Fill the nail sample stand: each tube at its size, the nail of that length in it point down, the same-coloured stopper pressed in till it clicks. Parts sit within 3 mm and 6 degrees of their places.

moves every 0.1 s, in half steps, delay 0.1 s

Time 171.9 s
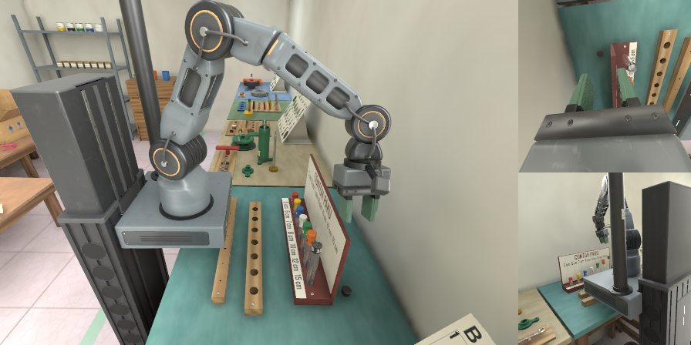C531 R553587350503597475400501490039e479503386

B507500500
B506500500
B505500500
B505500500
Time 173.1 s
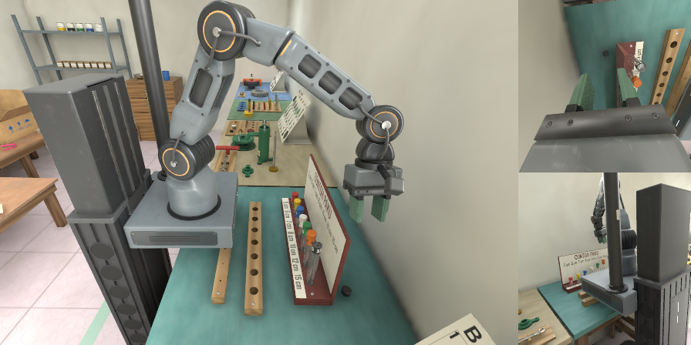C531 R558587350503597475400501490039e484503386

hold
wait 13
R510494502500502500500
R522494505498504499500
R541512506497510501500
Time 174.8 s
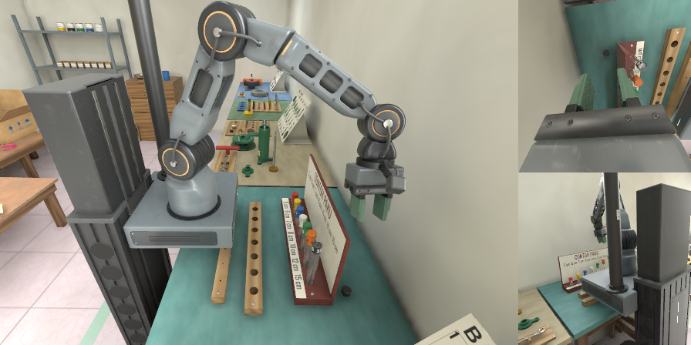C531 R559587351503597475400501491039e484503386

R552538506496516500500
R540566504496522500500
R516582498494526500500
R496588494491530501500
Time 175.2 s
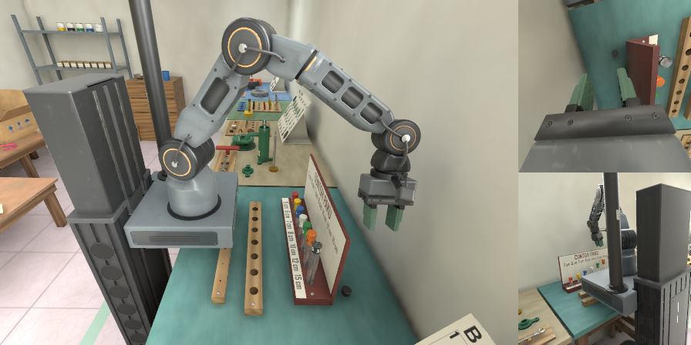C531 R568597352498596471400500505039e495509385

R485588494491532501500
R481584494491532501500
R483578495493534501500
R490578498492534503500
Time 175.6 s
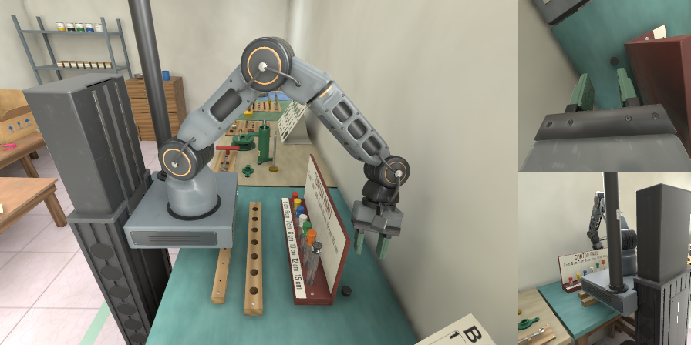C531 R565616350490594466404500529039e504516383

R496578500492534503500
R492582503492532503500
R485582505492532503500
R483572504494526504500
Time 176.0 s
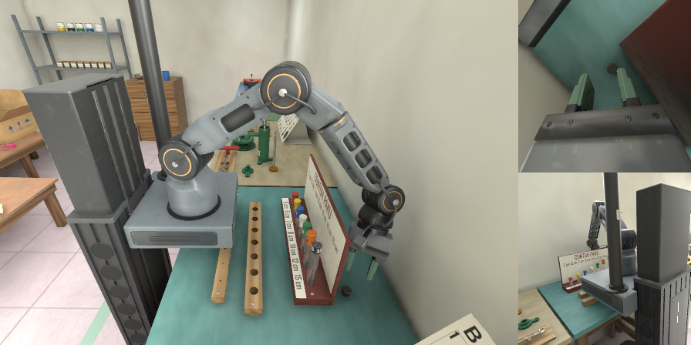C531 R563633350479591465414500552039e514527381

R486556503497516503500
R493532501499508502500
R497514501500502500500
hold
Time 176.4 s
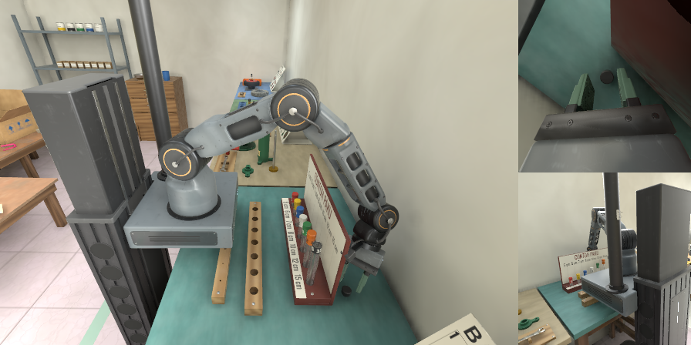C531 R561643351473590465421500561039e519536380

hold
hold
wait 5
R498516499
R496532500
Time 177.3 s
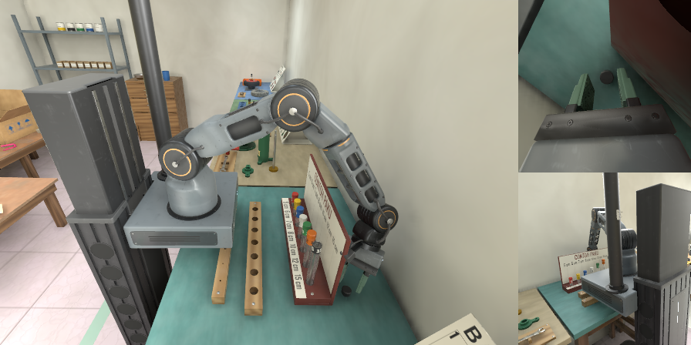C531 R561644351473590465421500561039e519536380

R496538500
R500534500
R500522500
hold
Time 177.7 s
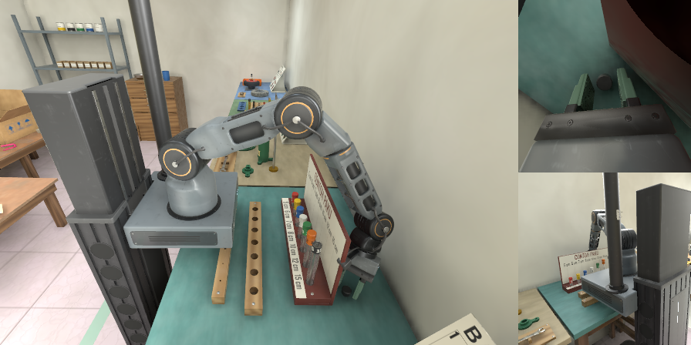C531 R560650351473590465421500561039e521540380

hold
R500500500500500500461
hold
hold
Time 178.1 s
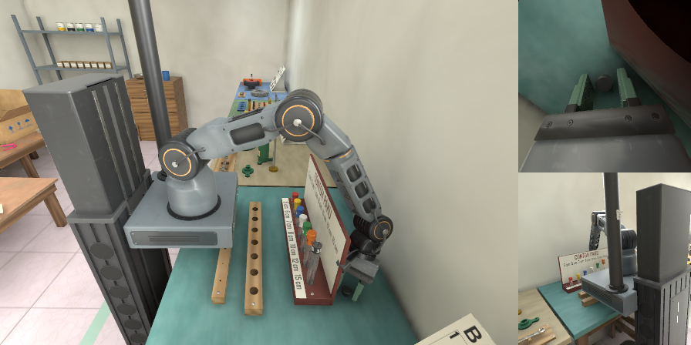C531 R560652351473590465421500561039e522541380

hold
hold
hold
hold
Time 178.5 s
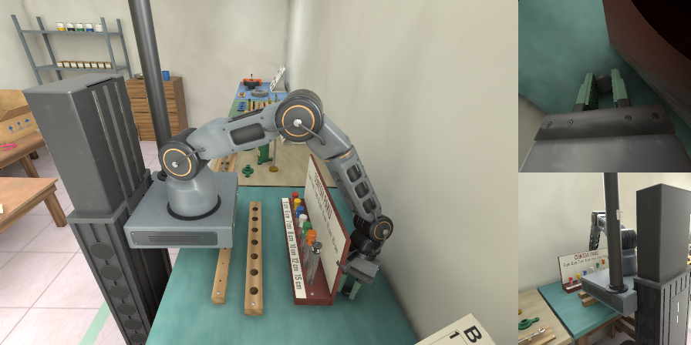C531 R560652351473590465421500561023e522541380

hold
R502482501500498500500
R506462500500494500500
R515436500498484499500
R524414499497476501500
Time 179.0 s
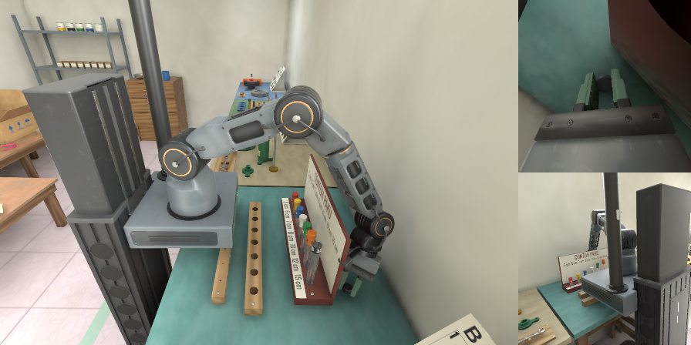C531 R561648351474590465419500559023e521538380

R527400498499472502500
R522396498499470502500
R509396499499474502500
R494396500500476500500
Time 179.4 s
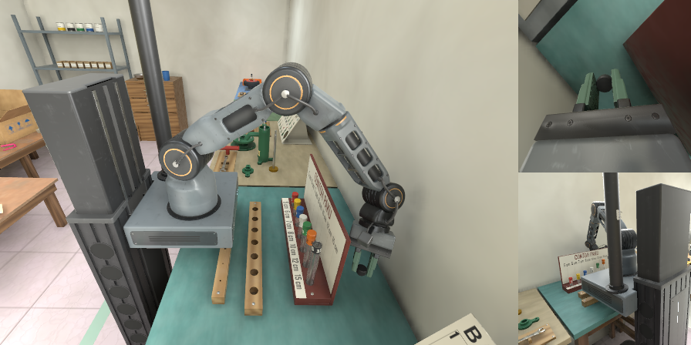C531 R566627351481589459409500542023e513526383

R479396498500478500500
R468402498502476501500
R468416500502472501500
R470430500500468500500
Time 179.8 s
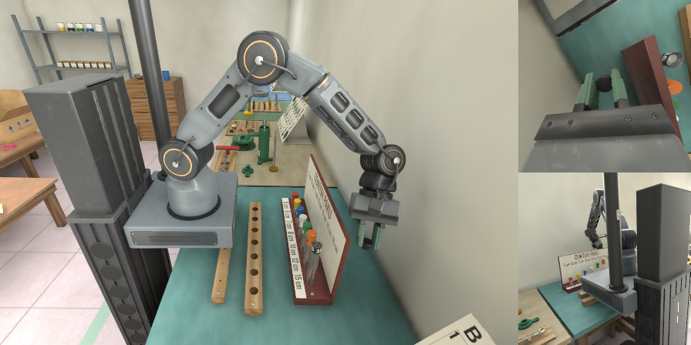C531 R562605351489590457403500524023e500512386

R476446501500466500500
R480458500500464500500
R485468500500464500500
R487474501500464500500
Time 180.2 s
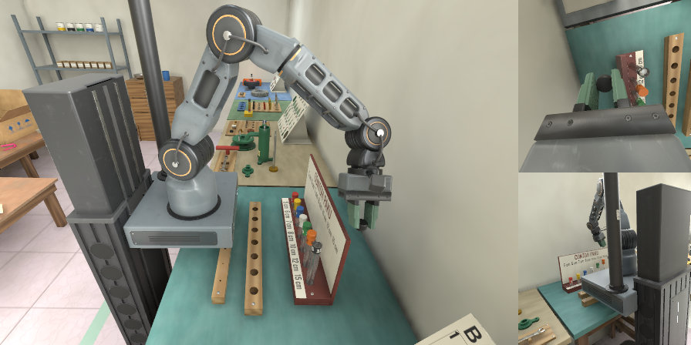C531 R557593351501590456400500498023e486503389

R487478501500464500500
R487482501500464500500
R487486501500464500500
R488488502500464500500
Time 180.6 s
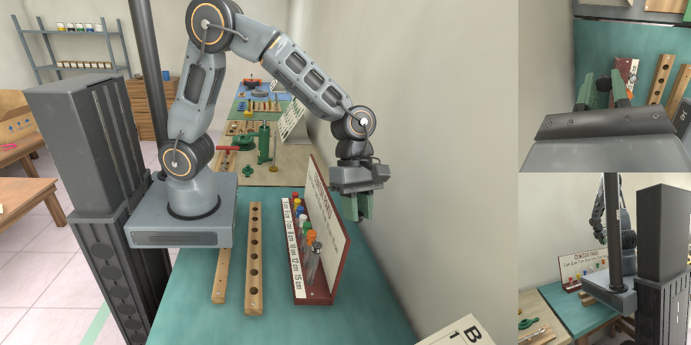C531 R554588351512590457403500474023e477500390

R486492503500464500500
R484496502500464500500
R484498502500464500500
R484500502500464500500
